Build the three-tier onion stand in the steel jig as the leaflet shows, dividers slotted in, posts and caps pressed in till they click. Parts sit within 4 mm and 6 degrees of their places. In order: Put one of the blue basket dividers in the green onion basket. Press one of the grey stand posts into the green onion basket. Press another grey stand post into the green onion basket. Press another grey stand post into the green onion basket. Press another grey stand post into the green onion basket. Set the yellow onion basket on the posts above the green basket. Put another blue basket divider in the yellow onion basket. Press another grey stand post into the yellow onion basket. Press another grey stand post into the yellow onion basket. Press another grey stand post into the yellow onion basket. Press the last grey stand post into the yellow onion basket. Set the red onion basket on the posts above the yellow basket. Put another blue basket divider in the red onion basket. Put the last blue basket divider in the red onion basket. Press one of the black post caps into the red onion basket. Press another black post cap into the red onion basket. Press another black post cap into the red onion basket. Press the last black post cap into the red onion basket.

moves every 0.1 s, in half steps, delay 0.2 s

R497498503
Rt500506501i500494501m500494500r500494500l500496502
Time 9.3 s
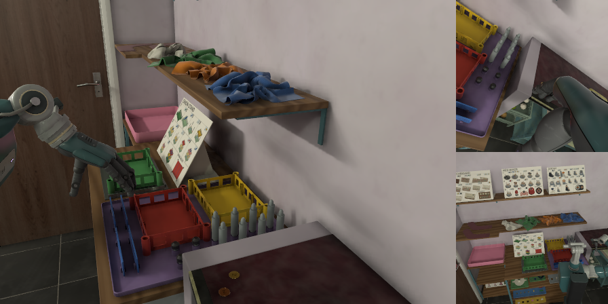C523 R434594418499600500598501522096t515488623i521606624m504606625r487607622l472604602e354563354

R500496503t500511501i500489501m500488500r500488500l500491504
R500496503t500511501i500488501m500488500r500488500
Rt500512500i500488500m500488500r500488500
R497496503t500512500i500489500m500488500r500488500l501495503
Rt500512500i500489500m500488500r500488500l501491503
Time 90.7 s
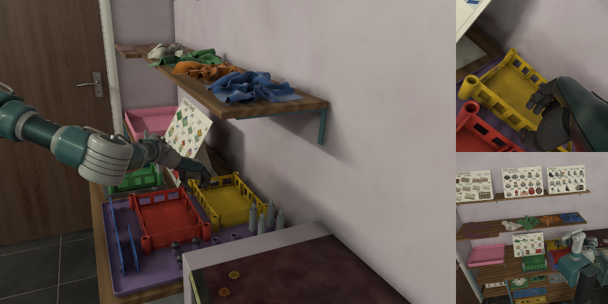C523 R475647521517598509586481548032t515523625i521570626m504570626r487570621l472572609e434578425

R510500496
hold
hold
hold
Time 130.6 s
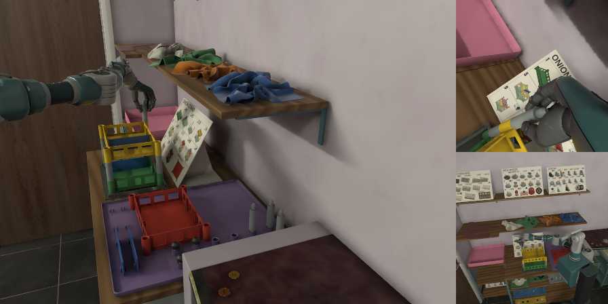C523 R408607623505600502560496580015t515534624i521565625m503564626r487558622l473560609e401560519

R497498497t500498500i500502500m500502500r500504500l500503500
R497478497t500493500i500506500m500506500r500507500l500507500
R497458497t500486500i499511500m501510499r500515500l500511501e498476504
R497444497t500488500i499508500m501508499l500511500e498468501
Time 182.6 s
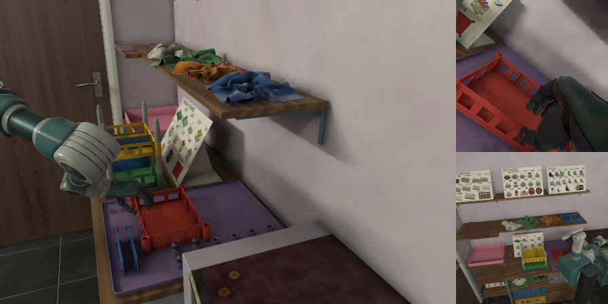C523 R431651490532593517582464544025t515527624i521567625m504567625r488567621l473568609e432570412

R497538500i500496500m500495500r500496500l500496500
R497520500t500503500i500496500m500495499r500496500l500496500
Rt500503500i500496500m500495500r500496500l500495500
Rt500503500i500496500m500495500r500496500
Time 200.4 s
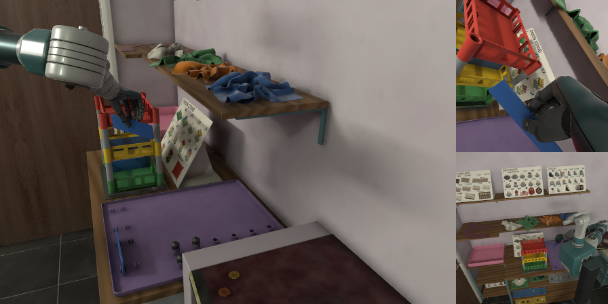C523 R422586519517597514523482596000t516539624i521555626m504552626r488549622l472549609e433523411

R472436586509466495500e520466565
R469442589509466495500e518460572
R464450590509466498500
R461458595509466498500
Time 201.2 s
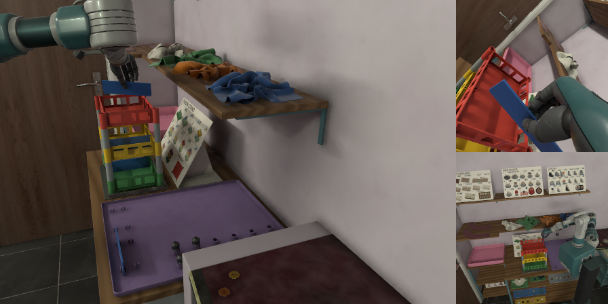C523 R410565557510594532474472592000t515539624i520555625m504552626r488549622l472549609e440510441

R455526598507472496500e483486608
R458536592506474498500e480508602
R462538587506476498500e481538591
R470534569504482499500e486554566
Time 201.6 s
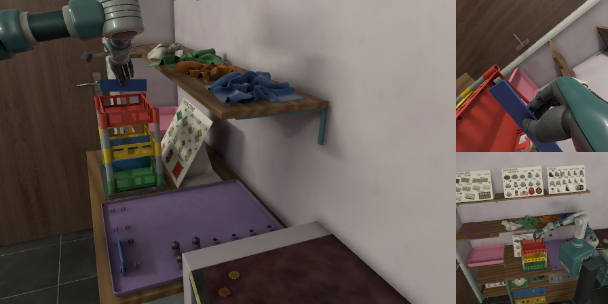C523 R401569577504593538455468583000t515539624i520555625m504552626r488549622l472549609e438505464

R477526547504488499500
R487516522
R494506508502498499500
hold
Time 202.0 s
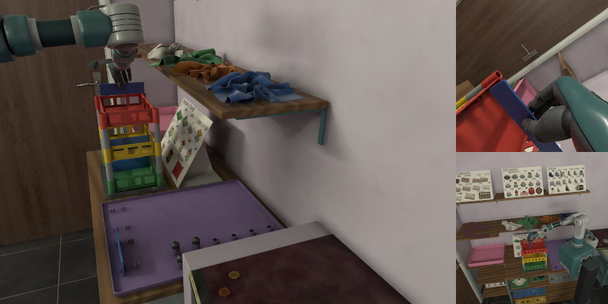C523 R396575591500591540445466577000t515539624i520555625m504552626r488549622l472549609e435513479

hold
hold
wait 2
R493500498
hold
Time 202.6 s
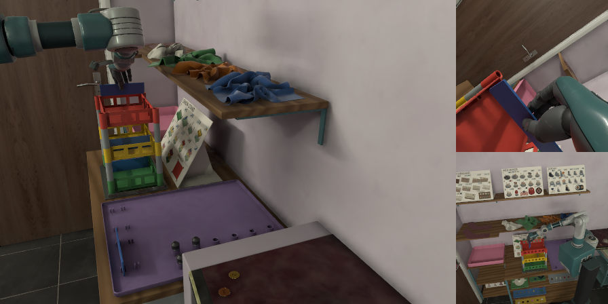C523 R396575591501591541445466576000t515539624i520555625m504552626r488549622l472549609e434515480

hold
hold
R494508500502498499500
R494516500
R496520498
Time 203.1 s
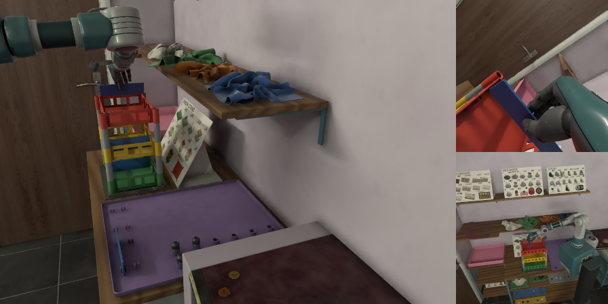C523 R395575591501591541445466576000t515539624i520555625m504552626r488549622l472549609e434515480

R496516498502500499500
R494516500
R494516500
R498512494
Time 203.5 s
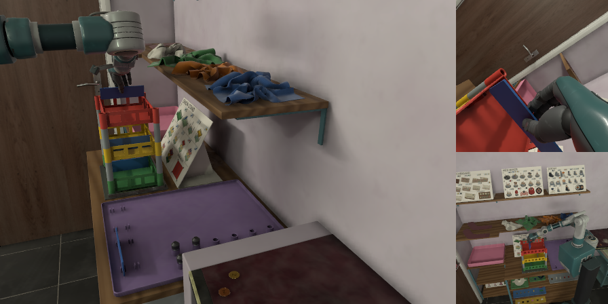C523 R395579591501591542444466576000t515539624i520555625m504552626r488549622l472549609e434517480

R499508490t499514495i500490496m500495497
R498506491497500500500
R496504498496500498500
R493498504492500497500
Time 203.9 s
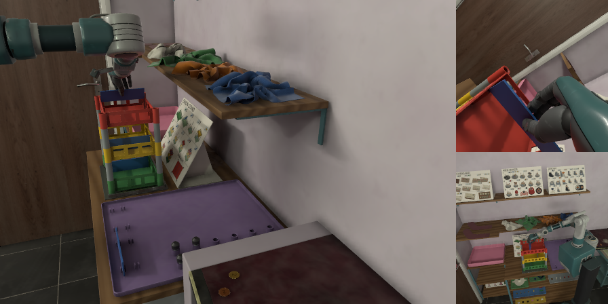C523 R396581590501591542444466575000t515539624i520555625m504551626r488548621l472549609e435519479

R491498505489500494500
R491498505488500495500e490482522
R492498507488500495500
R492500507488500495500
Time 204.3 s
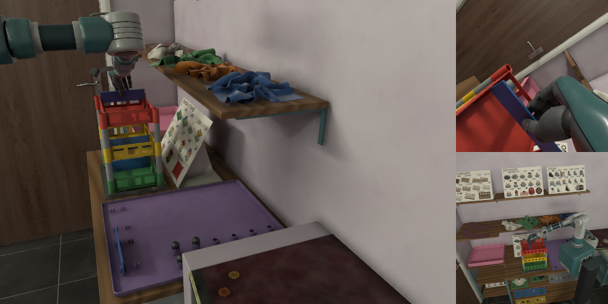C523 R395582590503593537443471577000t515539624i521554625m503551625r488548621l472549609e434517481

R492500507488500492500
R492498507486500493500
R492498507488500495500
R492500507488500495500
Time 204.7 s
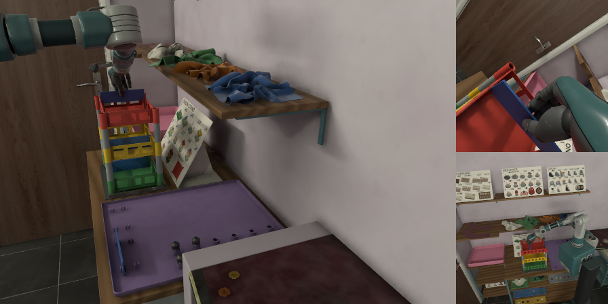C523 R395582591506595529442480579000t515539624i521554625m503551625r488548621l472549609e432514486

R492500507489500494500
R492500507488500495500
R492500507488500495500
R492500507488500495500
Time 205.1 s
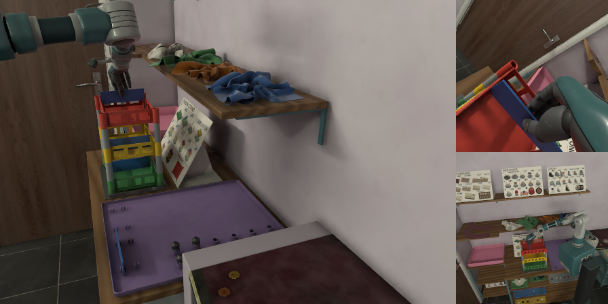C523 R394582592510597520442489581000t515539624i521554625m503551625r488548621l472549609e429512490

R492500507490500495500
R494500502495500497500
hold
R496500498499500498500
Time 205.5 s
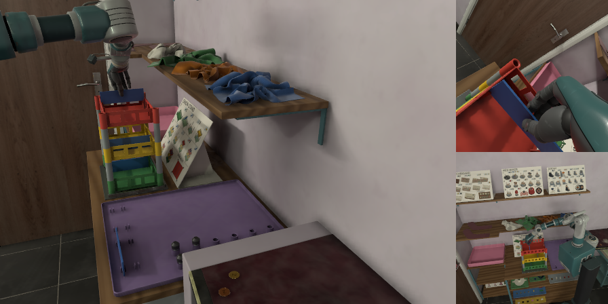C523 R394582593513598513442497581000t515539624i521554625m503551625r488548621l472549609e426510494

hold
hold
R497512500
R499526498
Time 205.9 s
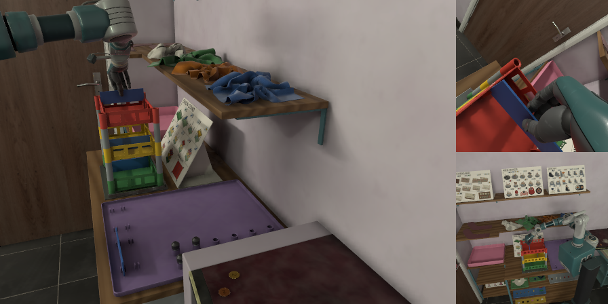C523 R394582594514598511442499581000t515539624i521554625m503551625r488548621l472549609e426510495

R499538498
R498538501e495520510
R497534500
R497524500
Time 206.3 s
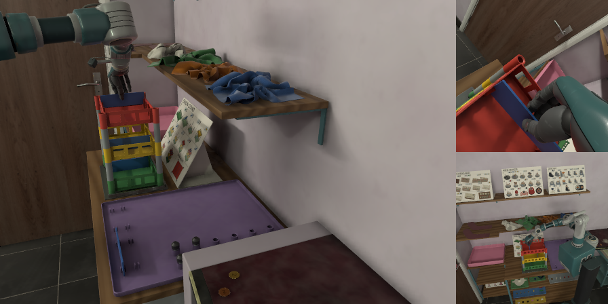C523 R394587593514598511442499581000t515539624i521554625m503551625r488548621l472549609e426513495

R496514498
R497504500
hold
hold
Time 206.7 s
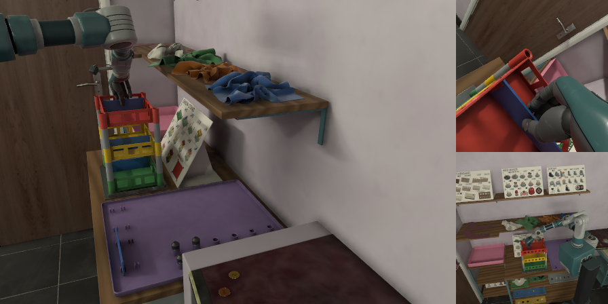C523 R394592594514598511442499581000t515539624i521554625m503551625r488548621l472549609e425515496

R497502500t498511496i500493497m501497499
Rt499504499i500498499m500499500r500499500
R497500500t500499500i500501500m500501500r500501500
Rt500499500i500501500m500501500r500502500l500502500
Rt500498500i500502500m500502500r500503500l500503500
R497496500t500498500i500502500m500503500r500503500l500504500
R496476498t500495500i500506500m500507500r500507500l500507500
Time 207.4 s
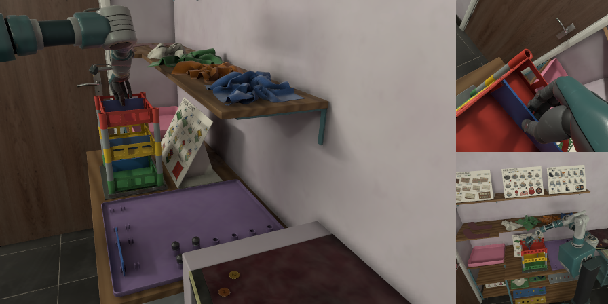C523 R394592594514598511442499581002t515537625i521556625m503552625r488549621l472549609e425515496

R496456498t500490500i500510500m500512500r500512500l499516500
R496446498t500490500i500510500m500512500r500516500l500515500
R498452494m500509500
R503464476l501506500e511476477
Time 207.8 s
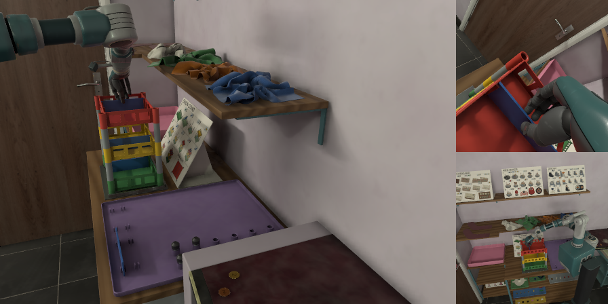C523 R394588594514598511442499581013t515532625i521561625m503559625r488557621l472558609e426513496

R512478453m501502500e521476460
R522482425500502500500e533472434
R526480405500506500500e535466419
R528480393500514500500
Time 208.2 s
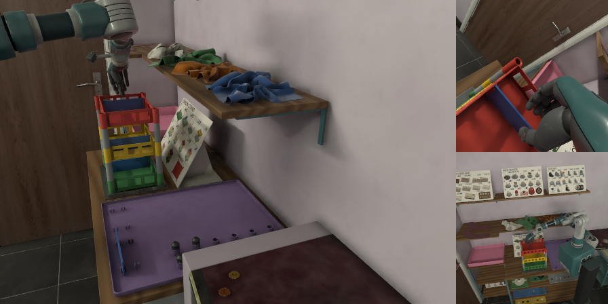C523 R396580589514598511442499581028t515525625i521568625m504568625r488568621l473570609e428507491

R527482391500522500500
R526490393498528501500
R527496394497532500500e512468404
R527508394497534500500
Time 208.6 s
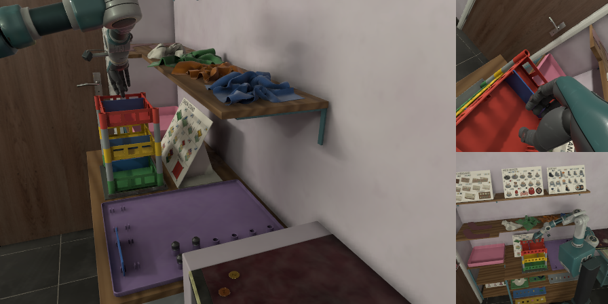C523 R402576568515598511449498586028t515525625i521568625m504568625r488569621l473571609e435499472

R524518394500536500500
R523534395498538501500
R519544401497538500500
R518552408497538500500
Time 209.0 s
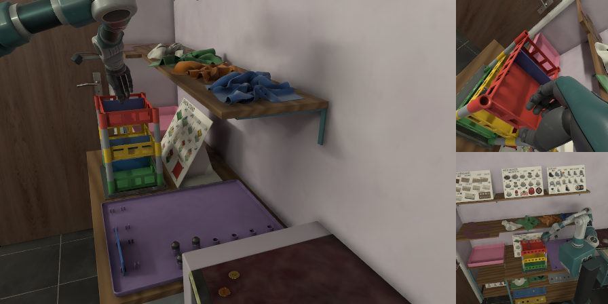C523 R407577549516598507468499595028t515525625i521568625m504568625r488569621l473571609e437496451

R514556416499538498500
R514560419499538498500
R512562420500536500500
R511566421500536500500
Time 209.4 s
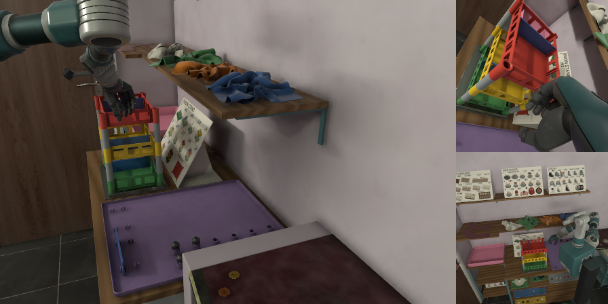C523 R412587527517599501497499600028t515525625i521568625m504568625r488569621l473571609e439508433

R509566423499538498500
R509568425499538498500
R509568425500538500500
R511570424500536500500
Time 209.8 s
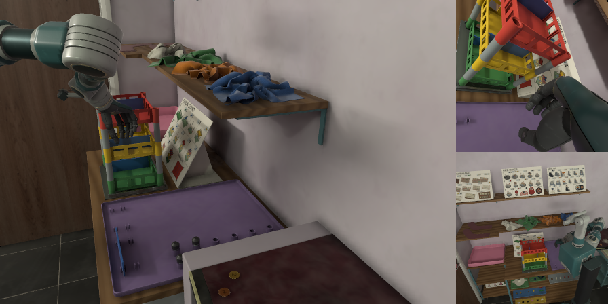C523 R415601510517599497524499597028t515525625i521568625m504568625r488569621l473571609e436520420

R509570423500536500500e472542453
R509572423498538501500e474538459
R510572420497538500500e478530469
R511574421499536498500e485520476
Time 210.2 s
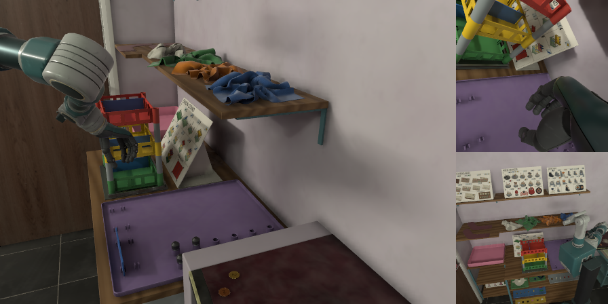C523 R418615495515599493548499588028t515525625i521568625m504568625r488569621l473571609e432529410

R510576420500536500500e486520483
R511578419500536500500e484524482
R510576417500534500500e483524480
R510574417500532500500
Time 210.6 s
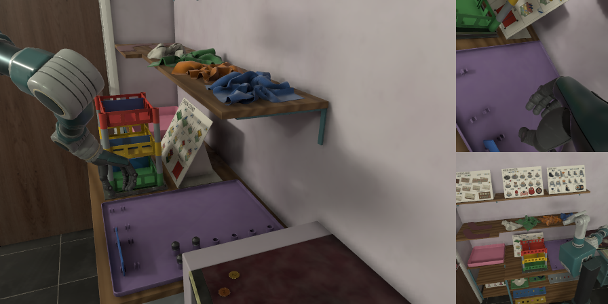C523 R420630478512599488569500572028t515525625i521568625m504568625r488569621l473571609e429534405

R509570423500528500500
R508556440499522498500
R506540458499514498500
R502522477500508500500
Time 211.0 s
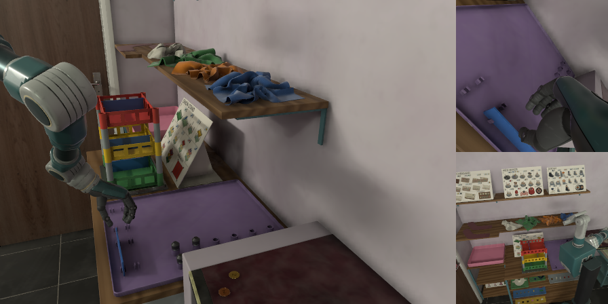C523 R423645461509599486584500554028t515525625i521568625m504568625r488569621l473571609e426539403

hold
R497500500
hold
hold
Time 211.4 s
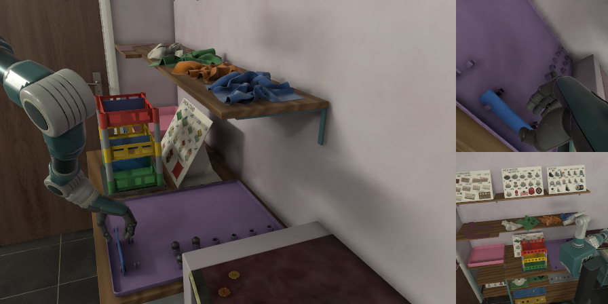C523 R424651455508599485588500548028t515525625i521568625m504568625r488569621l473571609e425541403

hold
hold
R498498501
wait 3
R498512501t500507500i500495500m500495500r500495500l500495500
R500524500
R499538498i500495500m500495500l500495500
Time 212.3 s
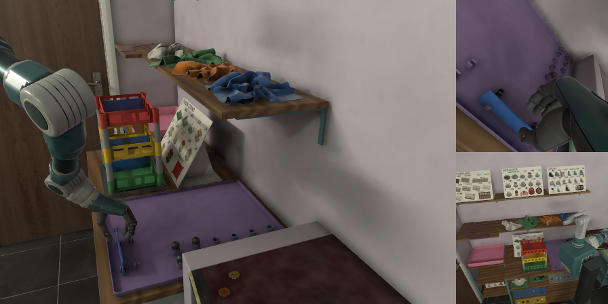C523 R424651455508599485588500548028t515525625i521568625m504568625r488569621l473570609e425541403

R499542498t500506500i500495500m500495500r500495500l500495500
R497538500499500498500t500505500i500495500m500495500r500495500l500495500
R498528501t500505500i500495500m500495500r500495500l500495500
R497516500t500505500i500495500m500495500r500495500l500495500
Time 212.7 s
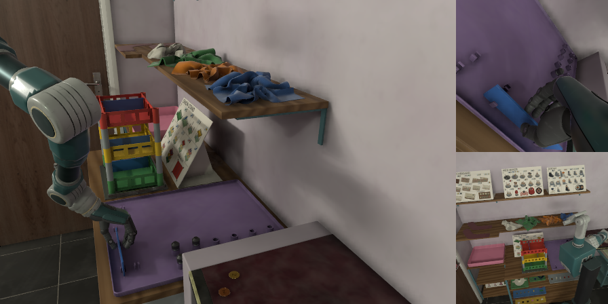C523 R424659455508599485588500548013t515533625i521561626m504561625r488562622l472564609e426545406

Rt500505500i500495500m500495500r500495500l500495500
Rt500506500i500494500m500495500r500495500l500495500
Rt500501500m500494500r500495500l500495500
Rt500507497i499496498m500499499r500495500l500495500
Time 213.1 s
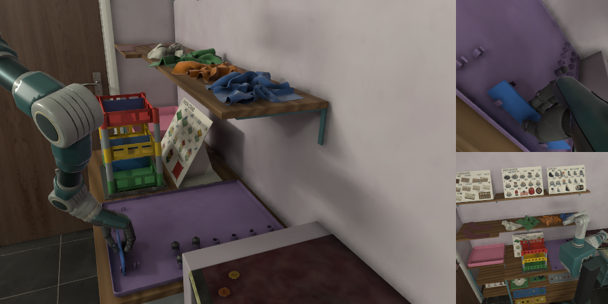C523 R424662455509598485587500548003t515538625i521556626m504556626r488557622l472558609e426549408

R497496500t501514495i499494497m500499498
R497484500t502520492i499493496m500499497e505484496
R498466501t501518493r500497499
R500446500i500491497m500497499
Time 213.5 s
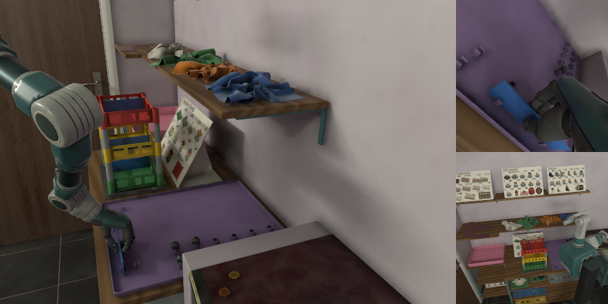C523 R424662455508598484587500548000t515539625i521555626m504554625r488552622l472552609e426548408

R497436500t501516494m500496499r501496498
R496442498i499489496
R498454501
R498474501
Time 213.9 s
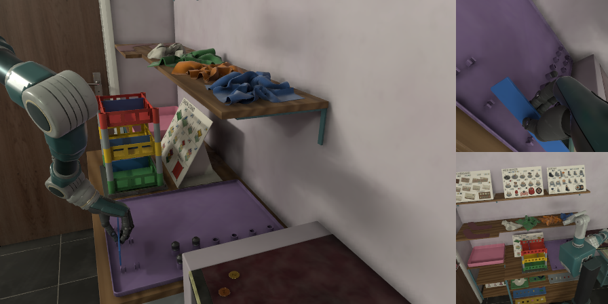C523 R424651455509598485588500548000t516541624i522556626m504554625r488551622l472552609e426542404

hold
hold
hold
hold
R498486515502496499500
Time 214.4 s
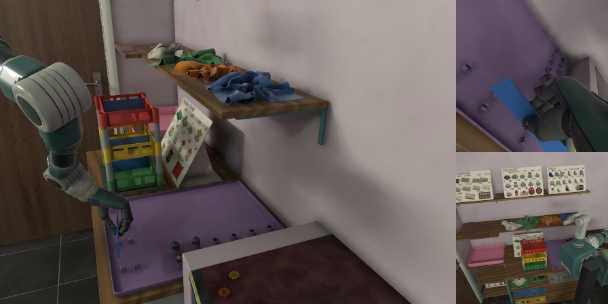C523 R424646455509598485588500548000t516541624i520555626m504553625r488550621l472552609e425538400

R501468534502490499500
R502448557503482497500
R504436571506476498500
R503426580507472496500
R502424581507468496500
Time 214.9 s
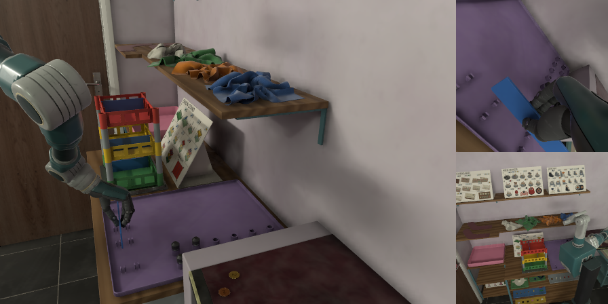C523 R425641461510599486584499554000t516541624i520555626m504553625r488550621l472552609e425536400

R502422581507466496500
R502422581507466496500
R500422579507466496500e504478502
R499424575509464495500t499516494m500498499r500499499e504476502
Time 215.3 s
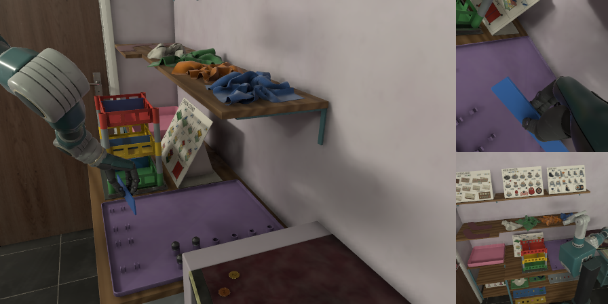C523 R426626478515599494570494571000t516541624i520555626m504553625r488550621l472552609e425532399

R499426575510464496500
R498428574509464498500
R497428572507464496500
R497428572509464495500
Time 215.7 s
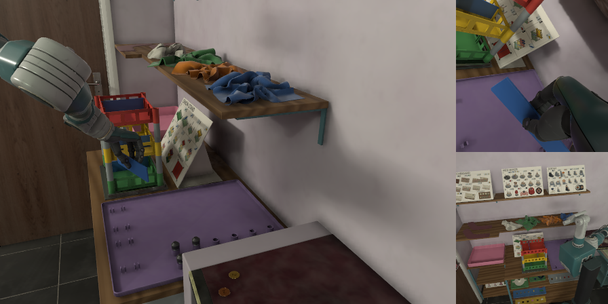C523 R427611494517598504551488585000t515541624i520555626m504553625r488551621l472552609e426528400

R495430571509464495500
R495430571510464496500
R491430572509464498500
R489430573507464496500e523472538
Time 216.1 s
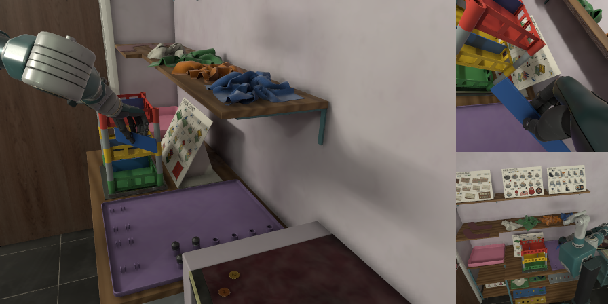C523 R427596509518597514527482595000t515541624i520555626m504554625r488551621l472552609e429525403

R486432576509464495500
R485434577509464495500
R479438579507464496500e524454561
R475440583507464496500e522448574
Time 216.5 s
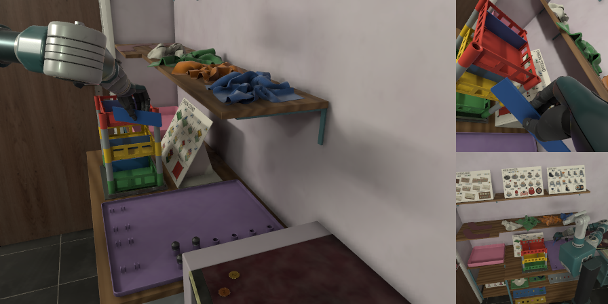C523 R425582525516596524501476597000t515541624i520555626m504554625r488551621l472552609e433520412

R466450588509464498500e520448581
R458464592509466498500e515454596
R450482594509466495500e513462600
R444504594509468495500e508480607
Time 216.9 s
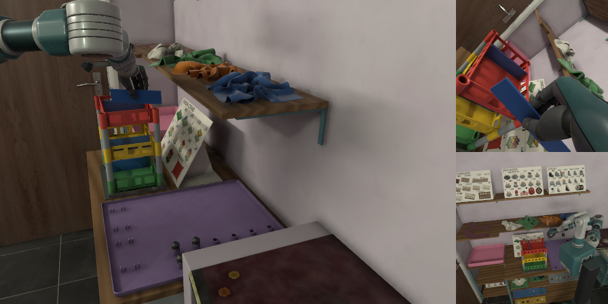C523 R421571542510594532476471593000t515541624i520555626m504554625r488551621l472552609e438511427

R440526587507470496500
R444540578506474498500
R455542558506480498500
R471536536504486499500
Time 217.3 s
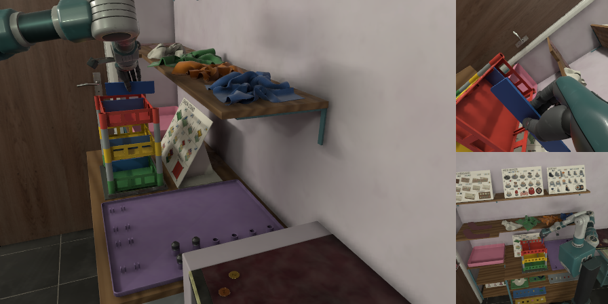C523 R411570561505592539455467583000t515541624i520555626m504554625r488551621l472552609e440505449

R483520514503492500500
R490508504
R493500501
R493500501502500499500
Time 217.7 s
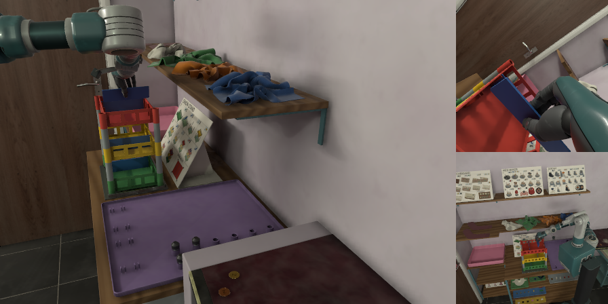C523 R405578570501591542446465577000t515541624i520555626m504554625r488551621l472552609e440515458

hold
hold
hold
hold
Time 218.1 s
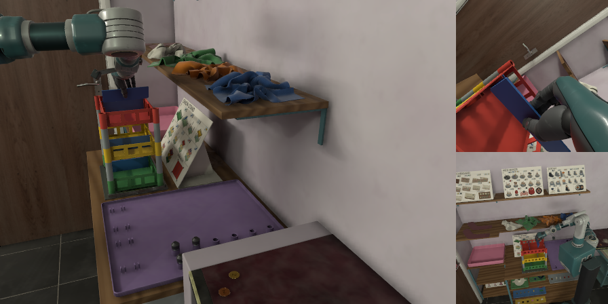C523 R404578571501591542446465576000t515541624i520555626m504554625r488551621l472552609e440515459

hold
R493500498
Rt499515494i500489495m500498499r500499500
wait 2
R493506501498502501500
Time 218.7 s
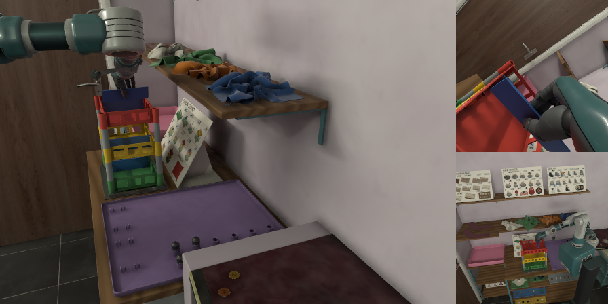C523 R404578570501591542446465576000t515540624i521555625m504554625r488551622l472552609e440515458

R490512504500504503500
R490516504
R493516501i500490496r500497499e498496510
R494518500e500504506
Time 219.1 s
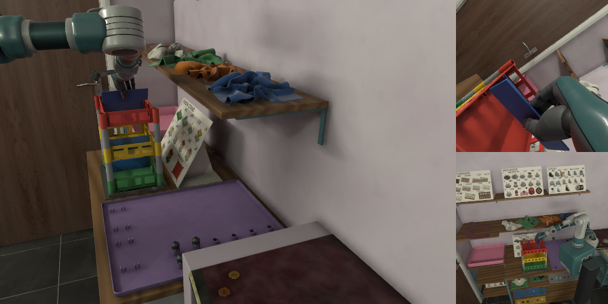C523 R404580571500591542448464577000t515540624i521555625m504554625r488552622l472552609e440515460

R494516500e500510506
R495512497e502514496
R496506493e502510490
R498502491e502510490
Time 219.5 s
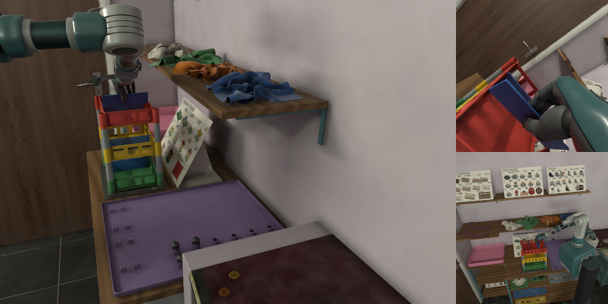C523 R404583571500591542448464577000t515540624i522555625m504554625r487552622l472552609e440514461

R496502493497502500500e502508493
R493502498493500498500i498491497r501496498e500498503
R490502504488500495500e496490520
R490500506486500493500e496488520
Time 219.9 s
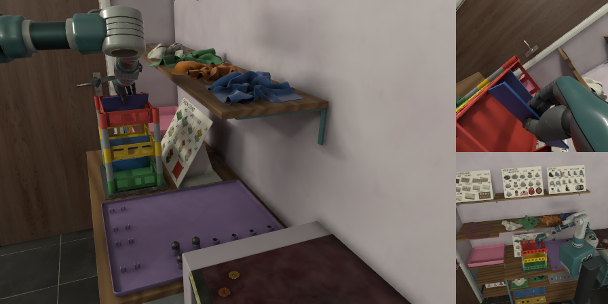C523 R404584569501591541448465578000t515540624i522554625m504554625r487552622l472552609e440515460

R491498508486502493500e496492520
R492498507488502495500e496492517
R494498505488500495500e494488521
R494498505488500495500e494490521
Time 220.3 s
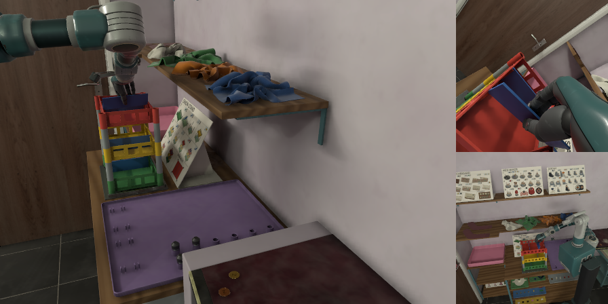C523 R404584570504594533447474581000t514540624i520554625m504554625r487552622l472552609e439513464

R492498507486500493500t501516494m501499500e493488525
R492500507486500493500
R491500505488500495500
R491500505488500495500
